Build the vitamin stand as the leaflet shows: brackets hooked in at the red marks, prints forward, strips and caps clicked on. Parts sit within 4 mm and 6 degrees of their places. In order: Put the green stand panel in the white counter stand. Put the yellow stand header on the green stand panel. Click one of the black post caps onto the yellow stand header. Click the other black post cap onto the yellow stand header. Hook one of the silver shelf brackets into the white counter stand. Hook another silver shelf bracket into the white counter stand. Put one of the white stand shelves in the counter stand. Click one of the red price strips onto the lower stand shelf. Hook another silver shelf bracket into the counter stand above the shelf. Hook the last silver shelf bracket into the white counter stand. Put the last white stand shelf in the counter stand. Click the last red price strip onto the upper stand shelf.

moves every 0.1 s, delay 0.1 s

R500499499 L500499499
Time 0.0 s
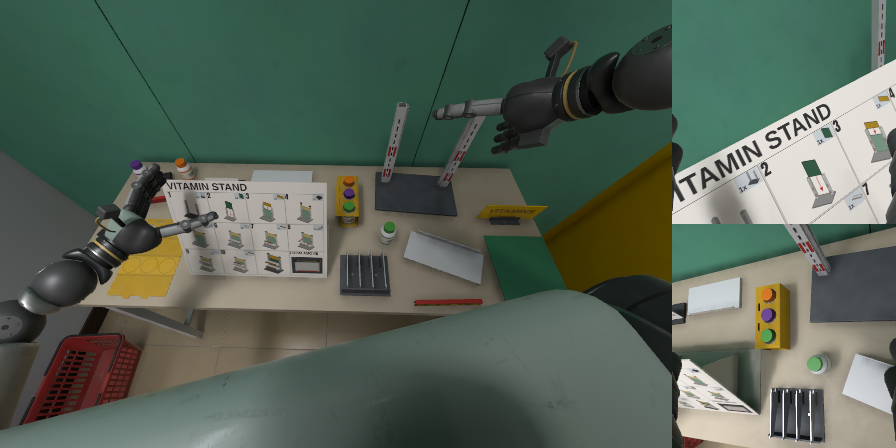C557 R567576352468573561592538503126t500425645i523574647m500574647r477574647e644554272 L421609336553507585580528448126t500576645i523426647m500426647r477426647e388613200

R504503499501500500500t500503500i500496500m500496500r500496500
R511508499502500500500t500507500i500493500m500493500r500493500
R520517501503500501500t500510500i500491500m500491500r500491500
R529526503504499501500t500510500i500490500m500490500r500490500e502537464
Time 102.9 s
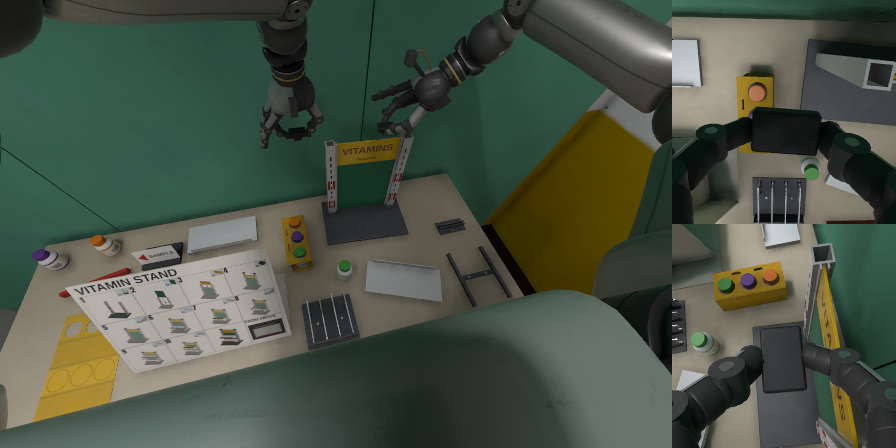C557 R531596380430571491487500599018t500480643i523589640m500516646r477581644e612546316 L479600377495598519598502518034t500527645i523422645m500476646r477422645e439511300

B500468500
B499474500
B499479500
B500485500
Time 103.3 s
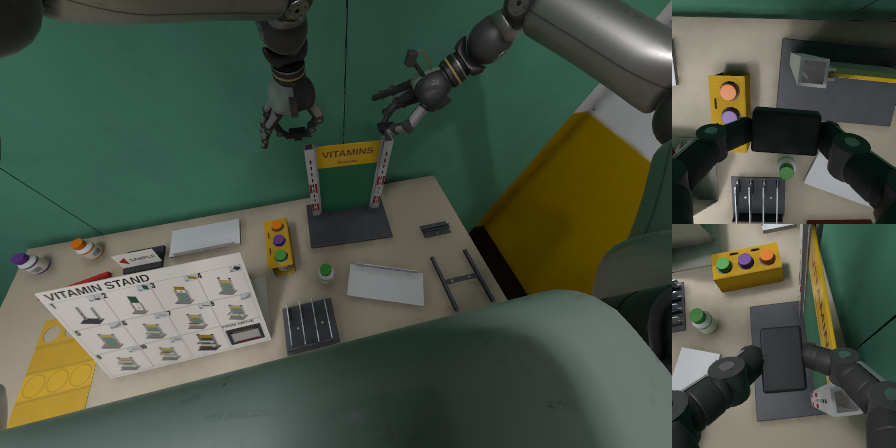C557 R531596380430571491487500599018t500480643i523589640m500516646r477581644e612546316 L479600377495598519598502518034t500527645i523422645m500476646r477422645e439511300

B501491500
hold
hold
hold
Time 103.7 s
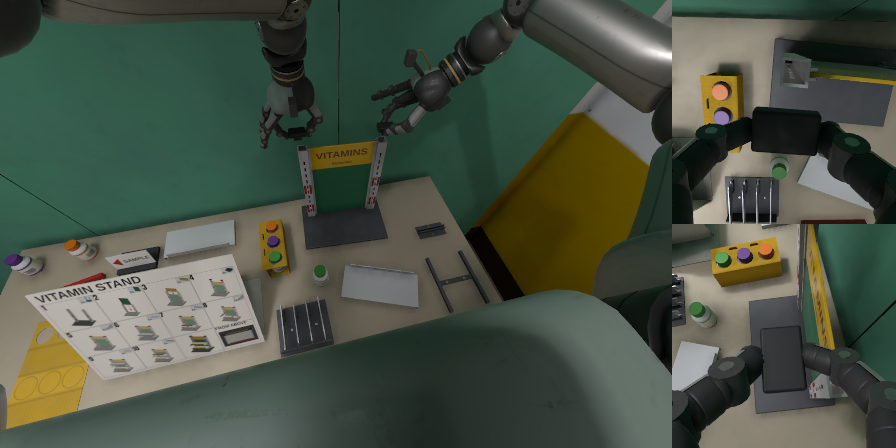C557 R531596381430571491487500599018t500480643i523589640m500516646r477581644e614546317 L479600377495598519598502518034t500527645i523422645m500476646r477422645e441511301

hold
hold
hold
hold
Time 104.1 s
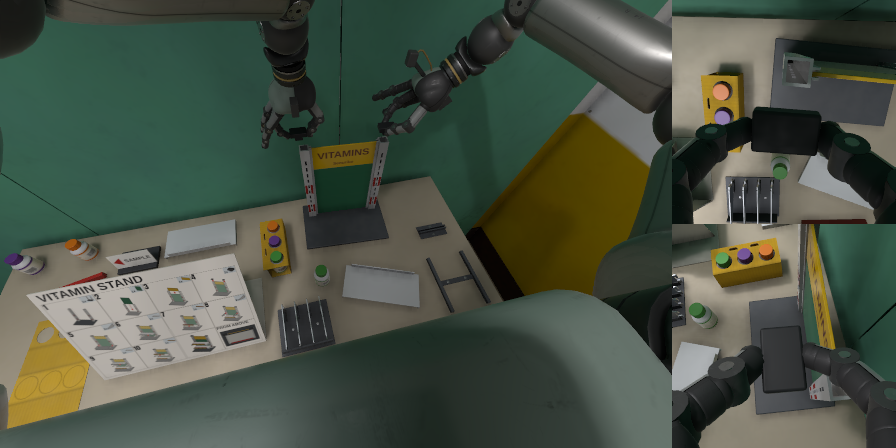C557 R532596381430571491487500599018t500480643i523589640m500516646r477581644e615546317 L480600377495598519598502517034t500527645i523422645m500476646r477422645e442511301

hold
hold
hold
L500503498
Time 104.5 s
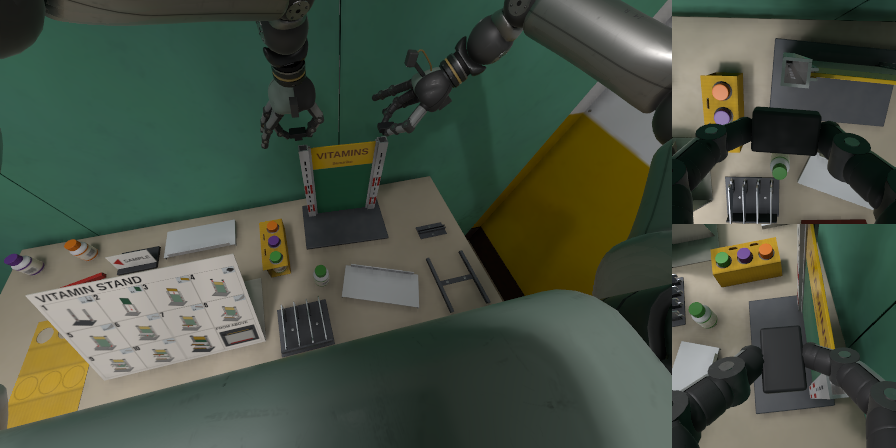C557 R531596381430571491487500599018t500480643i523589640m500516646r477581644e615546317 L480600377495598519598502518034t500527645i523422645m500476646r477422645e442512301

R500499498 L503509499
L504517500
L505521501
L503518501501501500500
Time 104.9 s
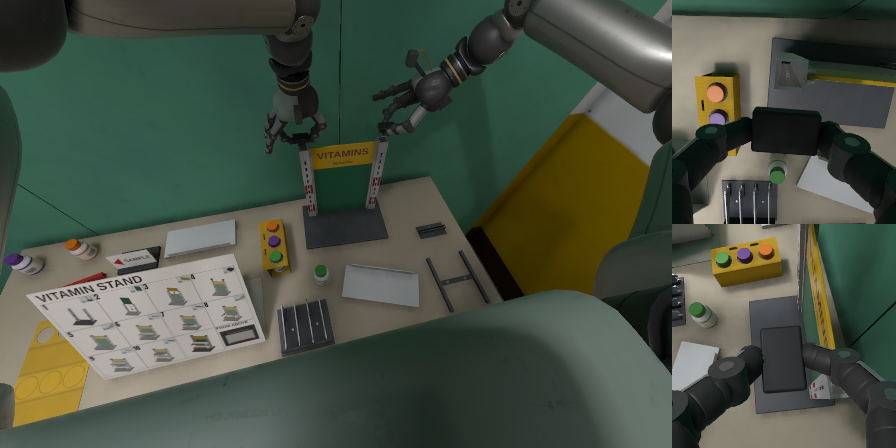C557 R532596381430571491487500599018t500480643i523589640m500516646r477581644e614546317 L481605377495598519598502517034t500527645i523422645m500476646r477422645e443514302

L502512500
L500505499
L499501498
hold
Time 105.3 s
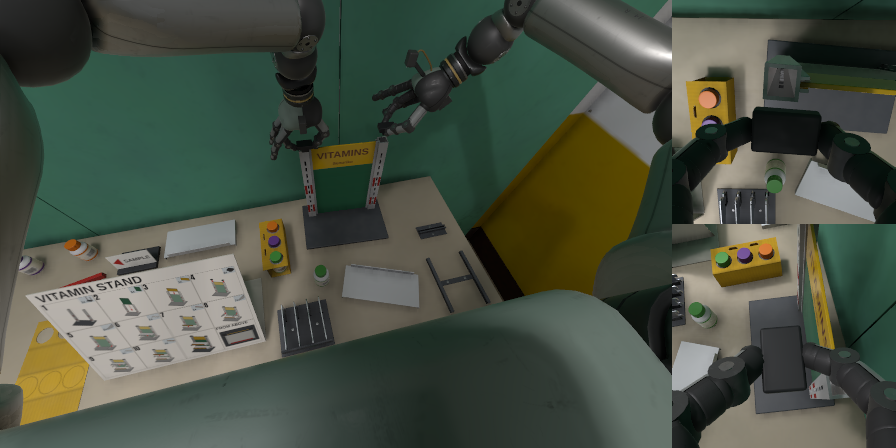C557 R532596381430571491487500599018t500480643i523589640m500516646r477581644e615546317 L482610378495598520599502516034t500527645i523422645m500476646r477422645e444518304

hold
L498501502
L496502506501500500500
L495503508502500500500
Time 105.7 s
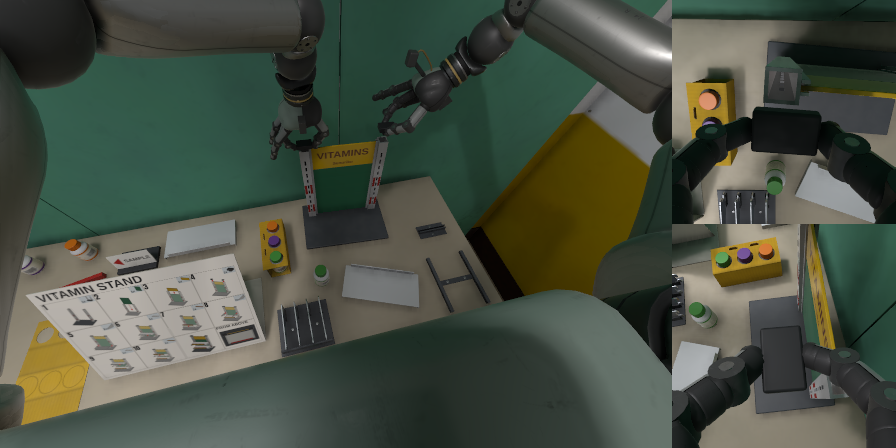C557 R532596381430571491487500599018t500480643i523589640m500516646r477581644e615546317 L482611379495598520599502516034t500527645i523422645m500476646r477422645e444518304

L495504510503500500500
L496506507
L497506503502501501500
L498507500
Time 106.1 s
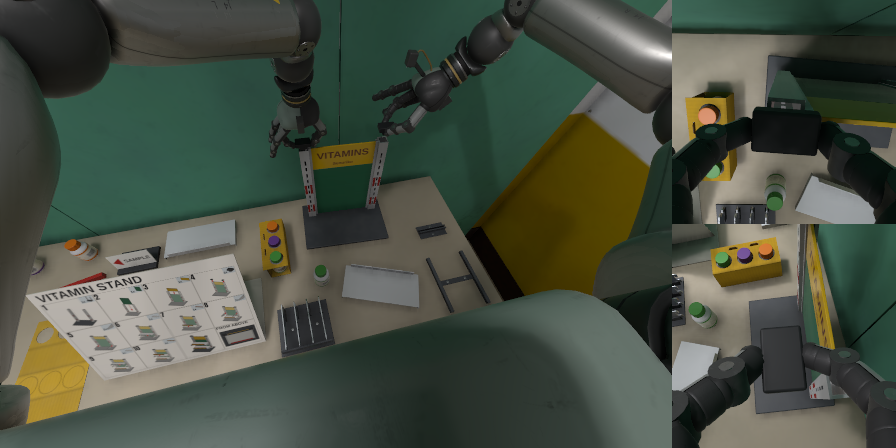C557 R532596381430571491487500599018t500480643i523589640m500516646r477581644e615546317 L480613384495597523599502516034t500527645i523422645m500476646r477422645e445521305

L499507498500500500500
L499506498
L499504498
L499505497t500477492m500535483
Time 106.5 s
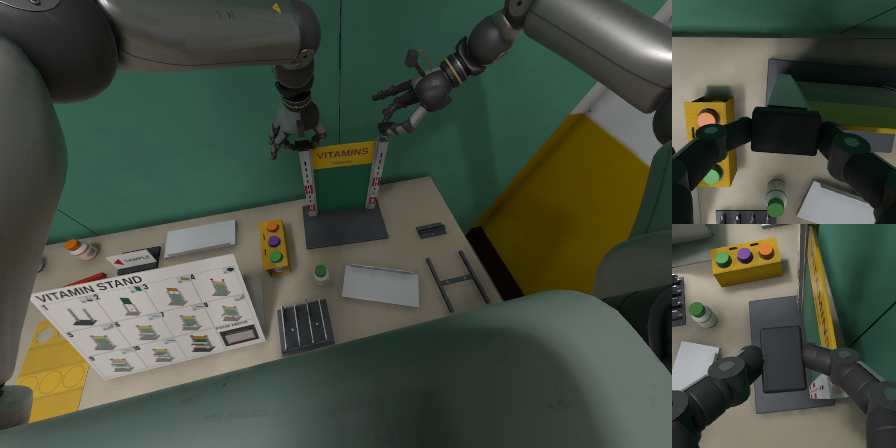C557 R532596381430571491487500599018t500480643i523589640m500516646r477581644e615546317 L480615384495597523599502516034t500527645i523422645m500476646r477422645e445522306

Lt500473490m500540479
Lt500469487m500544474
Lt500466485m500549469
Lt500462480m500554461
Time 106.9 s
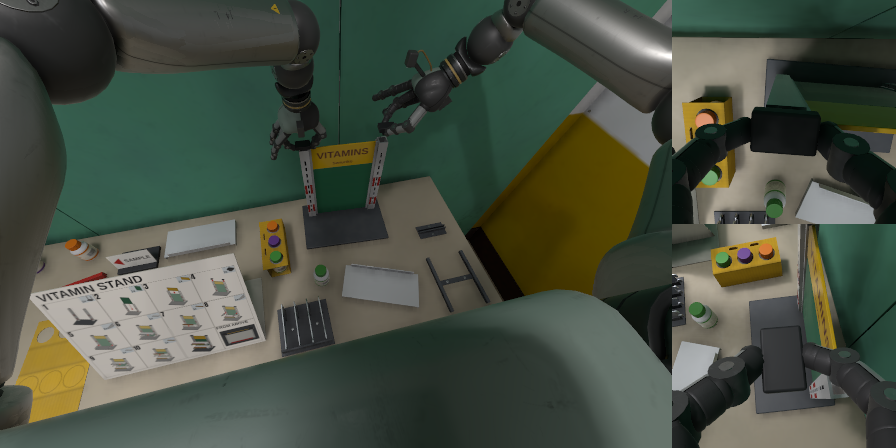C557 R532596381430571491487500599018t500480643i523589640m500516646r477581644e614546317 L480616384495597524599501516033t500526644i523422645m500476646r477422645e444522306

L499507496t500462481
L499510494498500501500
L499513492497501501500t500463482m500554462
L500517490t500462480m500554463
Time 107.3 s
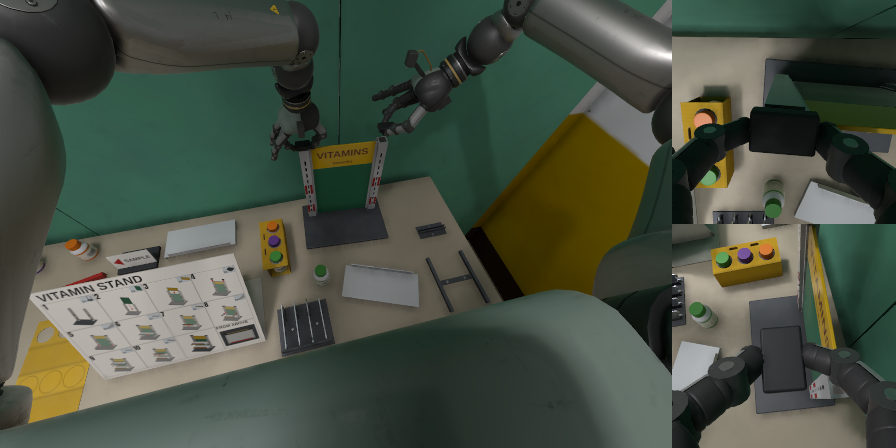C557 R532596381430571491487500599018t500480643i523589640m500516646r477581644e614546317 L481616384496597524599500516032t500526644i523422645m500475646r477422645e444522306

L500517490497501502500
L499517490
hold
hold
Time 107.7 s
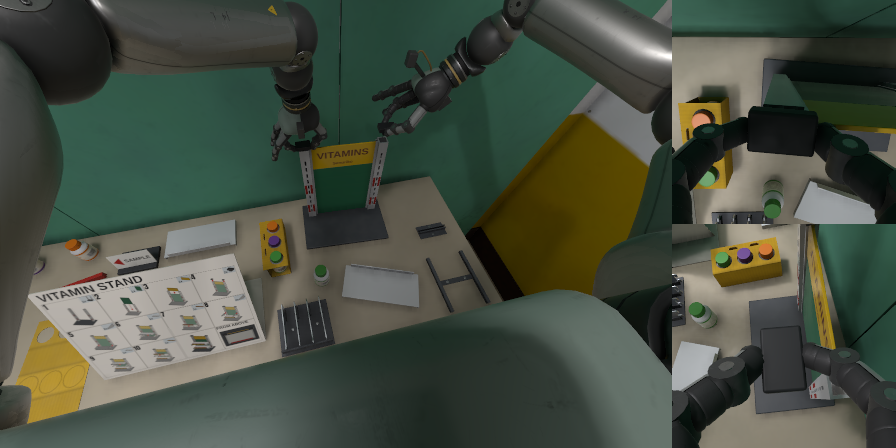C557 R532596381430571491487500599018t500480643i523589640m500516646r477581644e614546317 L481616384497597524599500516032t500525643i523422645m500475646r477422645e443522306

L499511492
L499506494498500503500
L499501496
L499497497500500502500
L499495497500500501500
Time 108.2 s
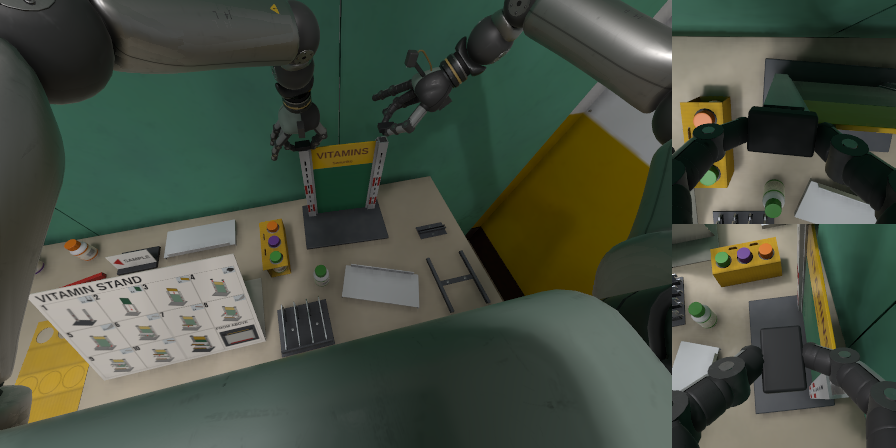C557 R532596381430571491487500599018t500480643i523589640m500516646r477581644e614546317 L481616384495597523599501516032t500525643i523422645m500475646r477422645e444522305

L499494497
Lt500468485i500502501m500549470r500502501
Lt500473490i500506502m500543478r500506503
Lt500479493i500507503m500535485r500507503
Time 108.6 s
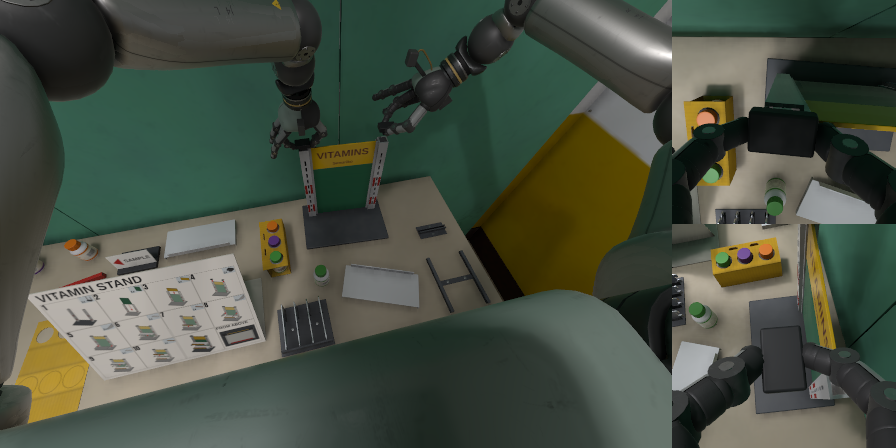C557 R532596381430571491487500599018t500480643i523589640m500516646r477581644e615546317 L481614384495597523599502516032t500525643i523422645m500475646r477422645e445521305

Lt500482495i500503501m500529489r500503501
L499499497i500498500r500499499
L499498496
L500497494i500497499r500496499
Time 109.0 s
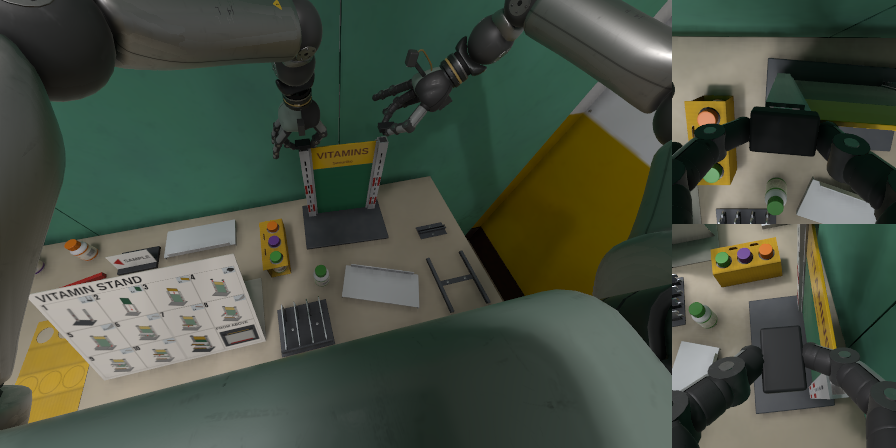C557 R532596381430571491487500599018t500480643i523589640m500516646r477581644e615546317 L481614384494597523599502516033t500526644i523427647m500475647r477427647e445521305

L500495490t500478492i500498499m500531487r500497499
L501494487t500474490m500537483
L500493487m500536483
L500493488t500480493i500501500m500528489
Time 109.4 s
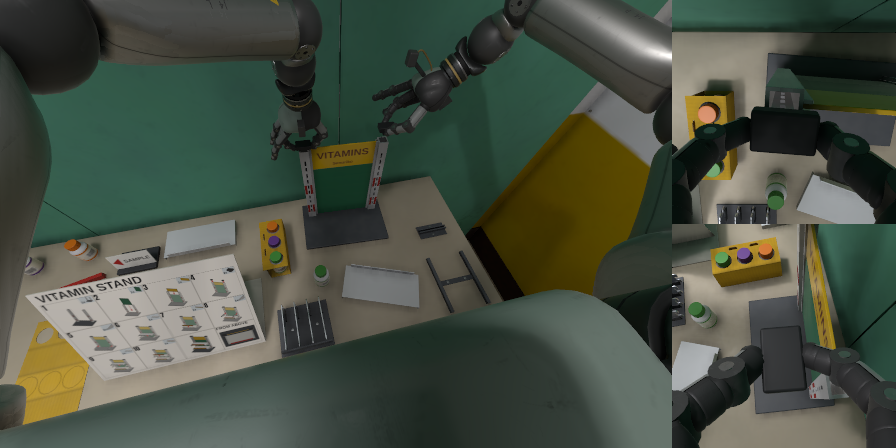C557 R532596380430571491487500599018t500480643i523589640m500516646r477581644e615546316 L481613381494597523599502516033t500526645i523423646m500475646r477423646e443519304

L500495491i500500499
L500497494
hold
hold
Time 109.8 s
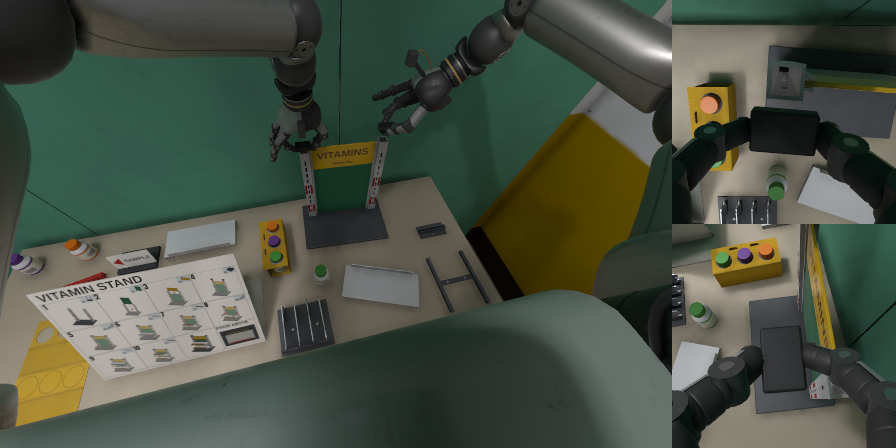C557 R532596381430571491487500599018t500480643i523589640m500516646r477581644e615546317 L482611378494597523599502516033t500526645i523424645m500475647r477423645e441517304

hold
L499499497
hold
L498499499
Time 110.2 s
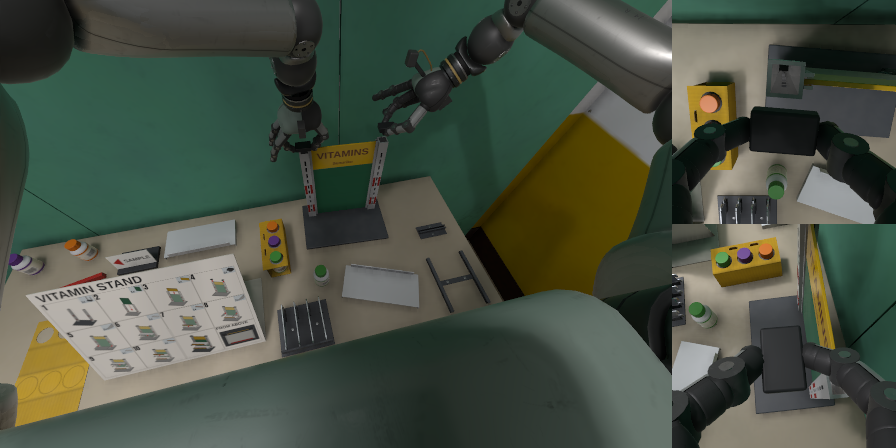C557 R532596381430571491487500599018t500480643i523589640m500516646r477581644e615546317 L482611377494597523599502516033t500526645i523423645m500475647r477423645e441517303

L498500502500500501500
L498501505
L497502508
L497502509501500501500
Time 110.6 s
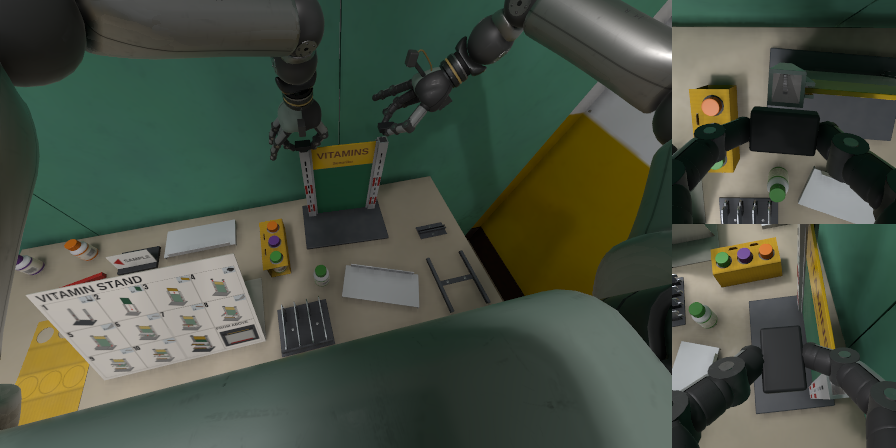C557 R532596381430571491487500599018t500480643i523589640m500516646r477581644e615546317 L481611379494597523599503516033t500526645i523423645m500475647r477423645e443517304

L497502509
L497503507
L498505503
L498506500
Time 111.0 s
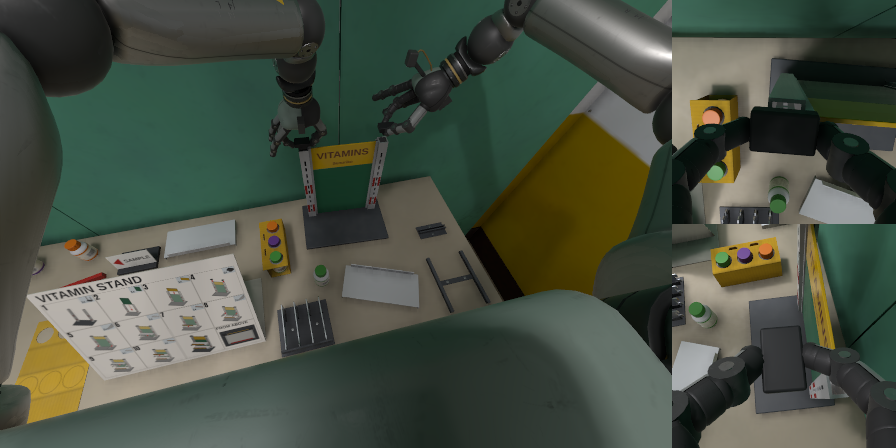C557 R532596381430571491487500599018t500480643i523589640m500516646r477581644e614546317 L480613384493597523599504516033t500526645i523423645m500475647r477423645e446520305

L498506499
L499505498
L499505498i500499500r500499500
L499504498
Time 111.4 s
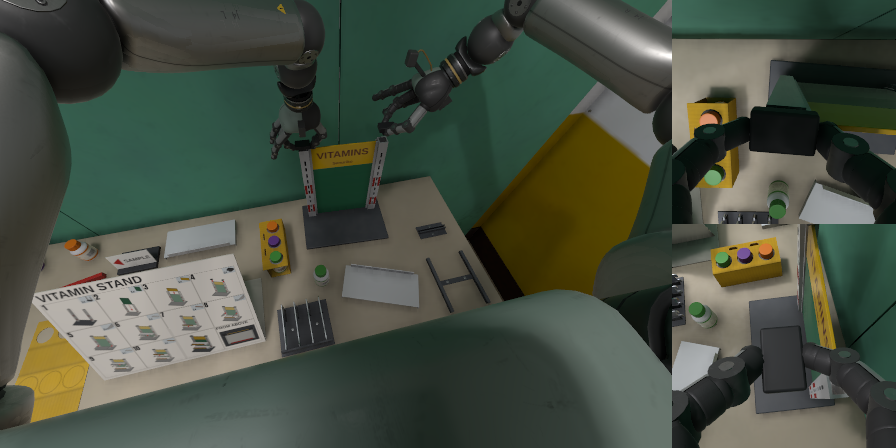C557 R532596381430571491487500599018t500480643i523589640m500516646r477581644e614546317 L480615384493597524599503516033t500526644i523423645m500475647r477423645e446522306

L498504497t500477491m500534485
Lt500473489m500540481
Lt500470486m500545476
Lt500466484m500549472
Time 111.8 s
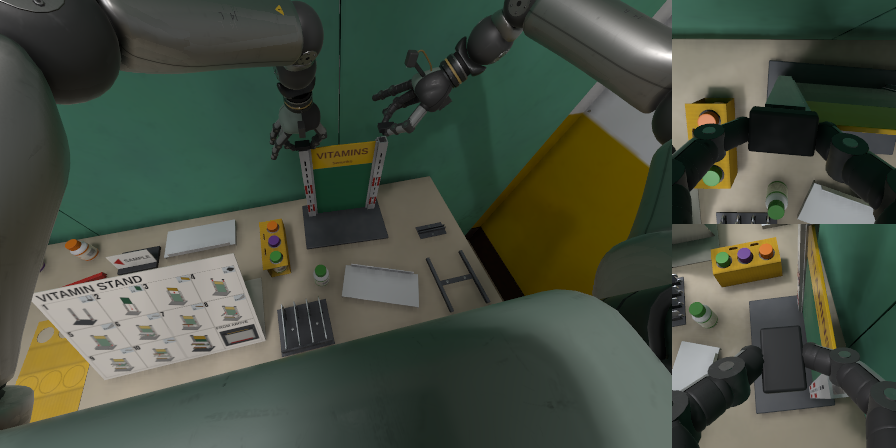C557 R532596381430571491487500599018t500480643i523589640m500516646r477581644e614546317 L481615384493597524599503516033t500525644i523422645m500475647r477422645e445522306

L498504498t500462479m500554464
L498506496499500501500
L498509494498501501500t500463480
L499514492497501502500e506516505
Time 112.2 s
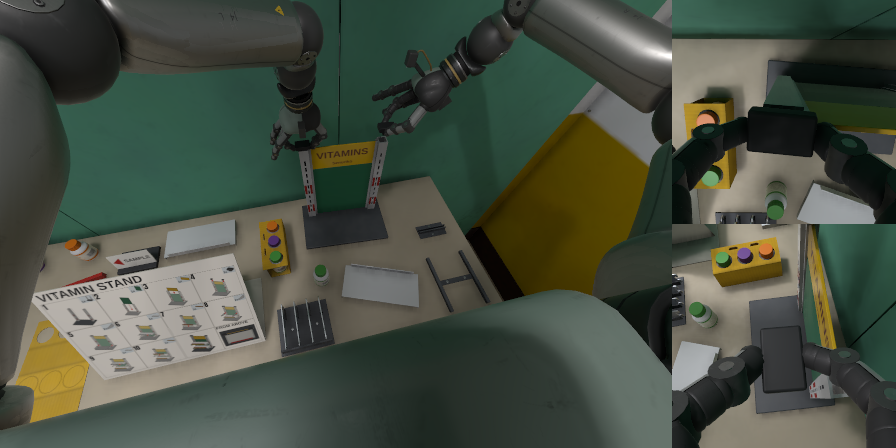C557 R531596381430571491487500599018t500480643i523589640m500516646r477581644e614546317 L481616384494597524599502516032t500524643i523422645m500474646r477422645e445522306

L499518489496501502500t500464482m500555463
L499521487
L499524486495501502500
L499524486
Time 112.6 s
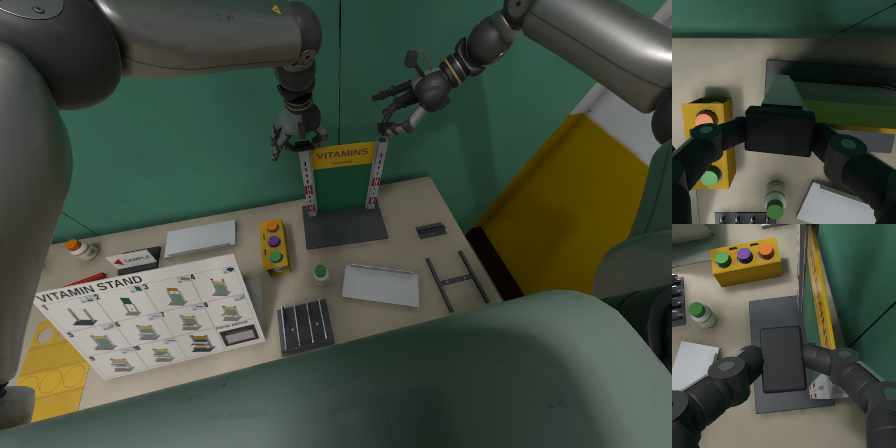C557 R531596381430571491487500599018t500480643i523589640m500516646r477581644e614546317 L481616384495597524599502515032t500523642i523422645m500473647r477422645e444524307

L499524486
hold
hold
L499518489496501504500
L498511491497500504500
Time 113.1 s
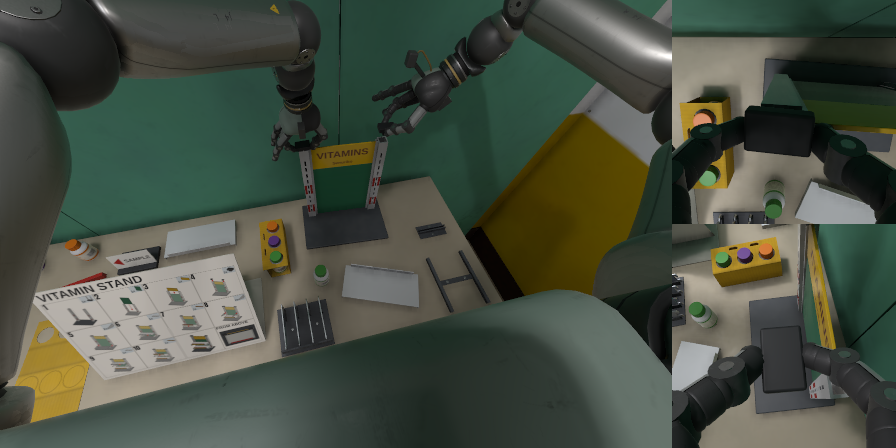C557 R531596381430571491487500599018t500480643i523589640m500516646r477581644e614546317 L481616384495597524599501515032t500523642i523422645m500473647r477422645e443524307

L498504494499500503500
L498497497
L498495497500500502500
L499494497
